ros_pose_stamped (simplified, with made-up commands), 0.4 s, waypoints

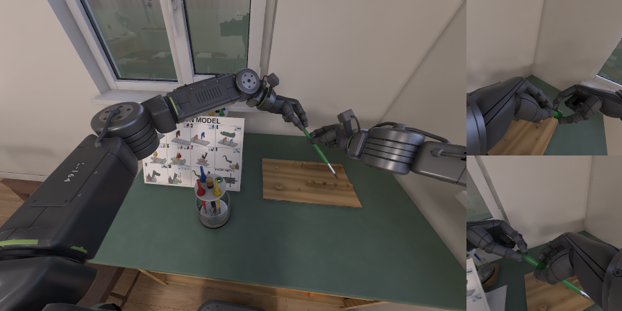R 541 -165 1103, 44 62 -65, 82 -58 0, 17, tips 12 23 105, 20 52 106, 5 52 106, -8 34 50, -18 33 45. L 563 -132 1128, -50 -63 -59, -79 61 3, 1, tips 13 -31 105, 19 -42 105, 6 -47 107, -8 -34 53, -18 -33 48. Base. Camera 136 10 1397, 71 10 -69, 14 -99 0
right_pose: {position: {x: 0.5407, y: -0.1648, z: 1.1029}, orientation: {x: -0.806, y: -0.417, z: -0.374, w: 0.194}}
right_gripper: {position: 0.0168}
right_thumb: {thumb_x: 0.0117, thumb_y: 0.0229, thumb_z: 0.1047}
right_index: {index_x: 0.0196, index_y: 0.0522, index_z: 0.1055}
right_middle: {middle_x: 0.0051, middle_y: 0.0524, middle_z: 0.1061}
right_ring: {ring_x: -0.0084, ring_y: 0.0344, ring_z: 0.0505}
right_little: {little_x: -0.0185, little_y: 0.0334, little_z: 0.0455}
left_pose: {position: {x: 0.5628, y: -0.1322, z: 1.1281}, orientation: {x: 0.400, y: -0.797, z: 0.189, w: 0.411}}
left_gripper: {position: 0.0009}
left_thumb: {thumb_x: 0.0132, thumb_y: -0.0311, thumb_z: 0.1054}
left_index: {index_x: 0.0193, index_y: -0.0422, index_z: 0.1049}
left_middle: {middle_x: 0.0056, middle_y: -0.0470, middle_z: 0.1069}
left_ring: {ring_x: -0.0083, ring_y: -0.0339, ring_z: 0.0530}
left_little: {little_x: -0.0177, little_y: -0.0327, little_z: 0.0478}
base: {forward: 0.0000, left: 0.0000, turn_left: 0.000}

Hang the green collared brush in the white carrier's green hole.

right_pose: {position: {x: 0.5320, y: -0.1768, z: 1.1147}, orientation: {x: -0.806, y: -0.417, z: -0.373, w: 0.194}}
right_gripper: {position: 0.0281}
right_thumb: {thumb_x: 0.0121, thumb_y: 0.0178, thumb_z: 0.1047}
right_index: {index_x: 0.0196, index_y: 0.0586, index_z: 0.1055}
right_middle: {middle_x: 0.0052, middle_y: 0.0597, middle_z: 0.1061}
right_ring: {ring_x: -0.0084, ring_y: 0.0344, ring_z: 0.0536}
right_little: {little_x: -0.0185, little_y: 0.0334, little_z: 0.0465}
left_pose: {position: {x: 0.5625, y: -0.1313, z: 1.1286}, orientation: {x: 0.400, y: -0.797, z: 0.189, w: 0.411}}
left_gripper: {position: 0.0000}
left_thumb: {thumb_x: 0.0127, thumb_y: -0.0361, thumb_z: 0.1037}
left_index: {index_x: 0.0193, index_y: -0.0420, index_z: 0.1049}
left_middle: {middle_x: 0.0055, middle_y: -0.0411, middle_z: 0.1045}
left_ring: {ring_x: -0.0083, ring_y: -0.0339, ring_z: 0.0532}
left_little: {little_x: -0.0174, little_y: -0.0327, little_z: 0.0476}
base: {forward: 0.0001, left: 0.0000, turn_left: 0.000}
